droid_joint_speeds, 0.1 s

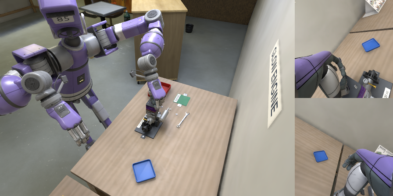R joints 122 80 -75 132 77 -83 53, 428 -272 261, -1 0 -100, 100 -1 -1, 69, tips 15 5 125, 21 89 125, 4 89 126, -12 89 122. L joints 141 42 -123 117 66 -48 65, 515 97 158, -1 0 -100, -93 36 1, 0, tips 17 -36 106, 22 -55 108, 6 -43 66, -10 -41 58. Torso joints 441. Base. Camera 876 -425 796, -46 58 -68, 79 61 -1

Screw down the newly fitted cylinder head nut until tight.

[0.01, -0.01, 0.01, 0.00, 0.00, -0.01, 0.01, 0.28, 0.000, 0.000, 0.000, 0.000, 0.000, 0.000, 0.000, 0.000, 0.000, 0.000, 0.000, 0.000, -0.07, 0.13, 0.01, -0.38, 1.39, 0.57, -2.43, 1.00, 0.000, 0.000, 0.000, 0.000, 0.000, 0.000, 0.000, -0.005, -0.010, 0.000, 0.000, 0.000, -0.002, 0.000, 0.000, 0.00]
